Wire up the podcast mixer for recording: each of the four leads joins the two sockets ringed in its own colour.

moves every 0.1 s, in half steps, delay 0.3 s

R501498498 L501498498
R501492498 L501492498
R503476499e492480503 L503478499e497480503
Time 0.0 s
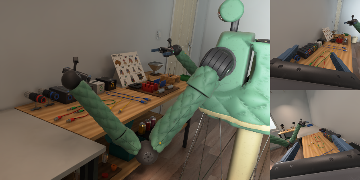C516 R549561743425507435434494575110e684638759 L433577589495507600596527503110e530656533

R503460497e495464502 L503460497e497462503
R503452497e495456502 L501450496e495454502
R503452497e492456505 L501452496e493456502
R501456498e492460503 L501458498e497460503
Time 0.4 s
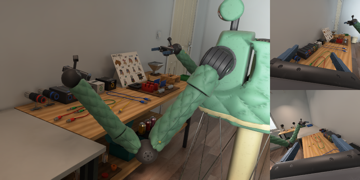C516 R549556744425507435434494575110e684634759 L433573589495507600596527503110e530652533

R501470498e495466496 L501470498e503464503
R501486498
hold
hold
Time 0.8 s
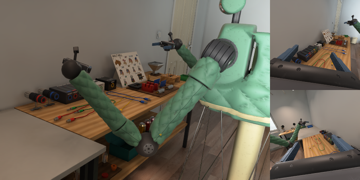C516 R549548743425507434434494575110e684625759 L433564589495507600596527503110e530643533

hold
L503496499
hold
L502496501499500502500
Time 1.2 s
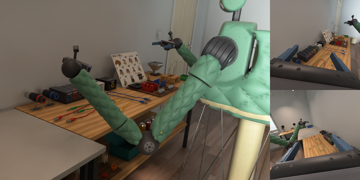C516 R548548743425507435434494575110e684625759 L433564589495507600596527503110e530643533

L500496506498500506500
L501494513496502509500
L500492522493504512500
L500492528489504517500
L501490535487504523500e478480491
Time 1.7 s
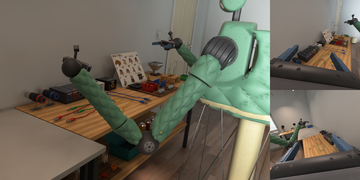C516 R549548743425507435434494575110e684625759 L433564590495508600595530503110e529642533

L502490539486506525500e476478491
L503490546485508528500e471476493
L504492551483510534500e466474493
L502494555478512539500e463470490
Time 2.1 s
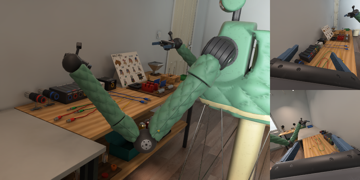C516 R548548743425507435434494575110e684625758 L433562597496516599590543496110e525639531

L504496557477514543500e461466489
L506498556476514544500e461464489
L507502559473518547500e462460487
L507506559472520549500e458456486
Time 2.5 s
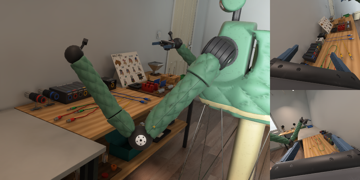C516 R549548743425507435434494575110e684625759 L433562609499530595575564481110e518632529

L508512557472522551500e461456485
L509518553468526554500e459454484
L507520548466528555500e460450482
L507528542465532557500e462448481
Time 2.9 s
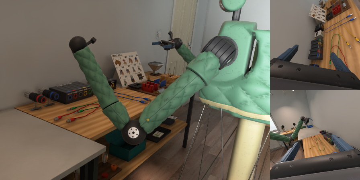C516 R549548743425507435434494575110e684625758 L434563623497548588543580458110e510623525

L506532534463536556500e463446479
L504538527461536556500e464444477
L502542518459540555500e466444476
L499548508455544555500e468440477
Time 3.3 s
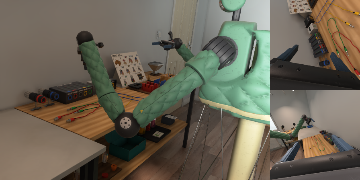C516 R549548744425507435434494575110e684625758 L436569634491567573496573432110e502612519

L496550499452546552500e471440476
L494552489451546548500e474440473
L491554479450548547500e477440472
L491554473447550544500e479440472
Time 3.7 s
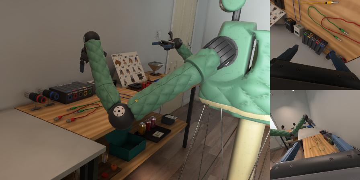C516 R549548743425507435434494575110e684625758 L435580638479582553448537423110e495599512

L493552467444552538500e479438477
L494544466447552531500e479438481
L497536469451548522500e479440488
L501528470453542516500e478442496
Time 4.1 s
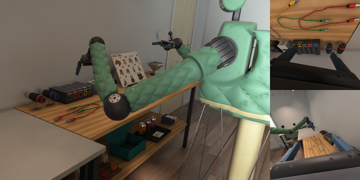C516 R549548743425507435434494575110e684625758 L433593634464589529418485445110e491585505

L504520474457536511500e480448503
L504516474460534508500e481450505
L503514471464530505500e482448502
L500514466464528503500e485448501
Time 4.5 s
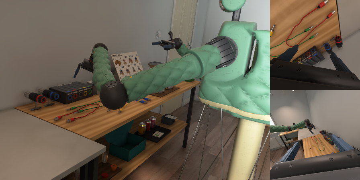C516 R549548743425507435434494575110e684625758 L432600628457590511410459481110e488575502

L497512463465526501500e487452499
L497510458465526501500e489454502
L498508456466522500500e490462503
L497508454468522500500e493458497
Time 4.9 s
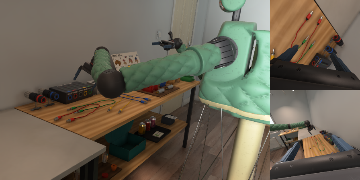C516 R549548743425507435434494575110e684625758 L432604622454588496412455515110e485563500

L495508453470520499500e494460498
L495504453471518497500e495468502
L495504453471516497500e495468502
L495504453474514496500e496468500
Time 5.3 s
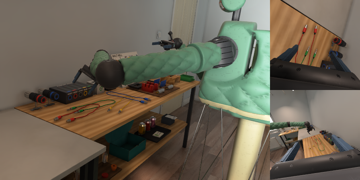C516 R548548743425507435434494575110e684625758 L431607611450585481419463545110e483550498

L494502455475512497500e497468497
L497500458478512496500e497474501
L497500463480510496500e498478499
L497500464482508497500e498480499
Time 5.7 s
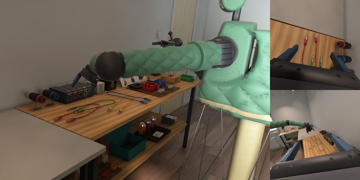C516 R549548743425507435434494575110e684625759 L429609601449581469425476561110e483543495

L498500467484508496500e499488502
Re492500503 L499498470486506497500e499488502
L499498474488504498500e497486503
L499498480490504498500e497492503
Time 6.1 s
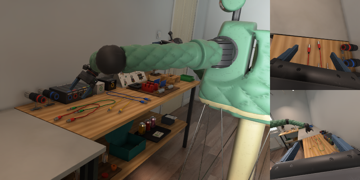C516 R549548743425507435434494575110e684624758 L428610593449577461429488569110e484538494

L499494487494504498500e497496507
L502500490496502499500e496502509
L502496494e495498509
Re489506506 L503500497
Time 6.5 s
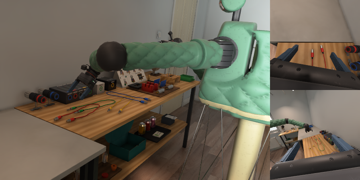C516 R548548743425507435434494575110e684625759 L428610588449574457432495573110e485536492

hold
L500494500500500500500
hold
R500492496500500500487 L503498499500500500487
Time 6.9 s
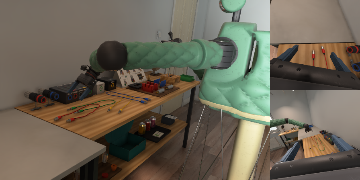C516 R548547743425507435434494575110e684624759 L428610587449574456432496573110e484534492

R488478482503498499500 L503504499500498500500
R471470465504496495473 L501508498500498500473
R448478446505496491500 L501506498
R434490432509494488483 L501502498500500500487
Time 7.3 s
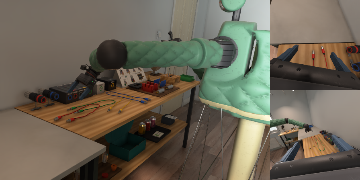C516 R548547743425507434434494575110e682623760 L428610587449574456432496573108e484534493

R430498426509494488500e413468535
R430500426509494488487e404476525 L503498499500500500487
R430502426509494488500
R430502426510494491487 L503496499500500500486
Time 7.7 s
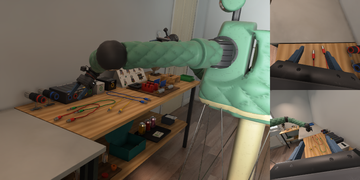C516 R535543730429516432430495572069e669615770 L428612587449574456431497573070e484535493

R429504423510492491500
R430504426511492489486 L503498499500500500487
R429504428511494489500
R430504426509494488500e383486480 L503498499
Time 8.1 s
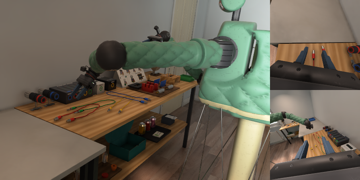C516 R519545714434526430427496568043e647610773 L428612587450574456431497573043e484535493

R430504426509492488500e382488473
R428504425510492491500
R429504428512494492500
R431504428510494491500
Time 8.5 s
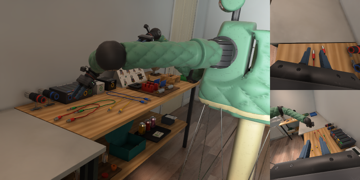C516 R505546700439536429423498564029e630606772 L428612587450574456431497573030e484535493

R432504431510492491500 L504498501
R431506430511492489500
R431510430511494489500 L502498501499498502500
R431512430510494491500e405476446 L502500501
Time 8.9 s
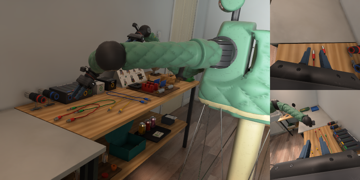C516 R487548682448547429419499559029e601600764 L428612587450574456431497573030e484535493

R430514432510492491500e409476441 L502502501500498500500
R431516435510492491500e415472441 L502502501
R428518436508494490500 L503502503502498501500
R428522436508494490500 L504504501
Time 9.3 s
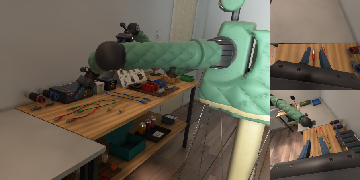C516 R470551666456556430416501554029e581593754 L427613587450574455431497572030e484535494

R431524439508494490500 L502506501500498500500
R430530438507492488500 L499508502500496500500
R430534443507492488500 L499508504
R429538446506494490500e434476421 L500510504502496501500
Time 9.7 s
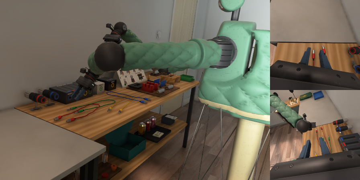C516 R454556652465564431413505549029e564586741 L427615587450574455430496571030e484536494

R430544449504494489500e438480416 L500512504502496501500
R432550450505494487500e443478414 L500514504501494503500
R433554457503494486500 L499516504499494502500
R436560460501494486500 L499520504500494500500
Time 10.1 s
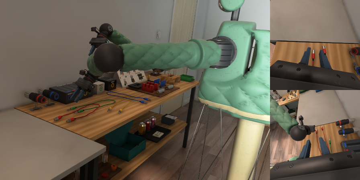C516 R437565639476570433411511544029e551580726 L427618587452575454427496569030e483538496

R438566465499494487500 L499522504502494501500
R441568471499496487500 L499522504502492501500
R445574476497496486500 L498524506502492501500
R451572483497498486500 L498526506502492501500
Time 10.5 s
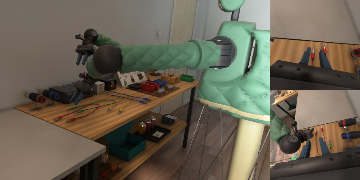C516 R422578629488573433410521539029e541575709 L426623588454574452424495565030e482540499

R462564492498498489500 L499522504501494503500
R475550497497500492500 L499514504501494503500
R487536499498500495500 L501510503
R494522500500500496500 L501504503500498500500
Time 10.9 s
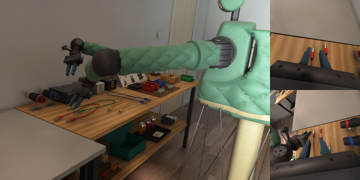C516 R409594624498572431412532536029e533569691 L424629589456575450421494561030e480543502

R500506500 L501500503500498500500
hold
hold
hold
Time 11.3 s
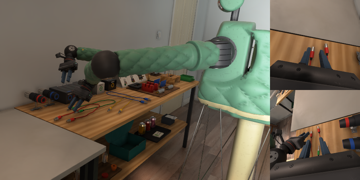C516 R405602624502571430414537535029e531565683 L424631589457575449419493559030e480545503

hold
hold
L504494500
L504492500
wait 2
